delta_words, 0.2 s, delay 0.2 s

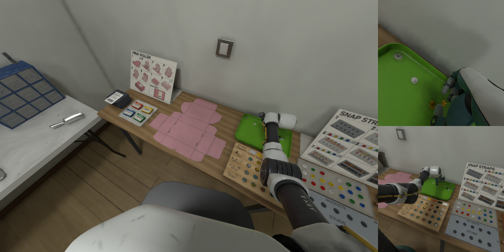R 496 668 478, 0 100 0, 48 0 88, 11, tips 18 28 107, 17 66 108, 6 44 74, -10 40 66, -21 39 59. Base. Camera 1498, 0 80 60, 100 1 0

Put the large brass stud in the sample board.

R near 2 tipaway 0t500500500i500500500m500500500r500500499l500500500 B500500500
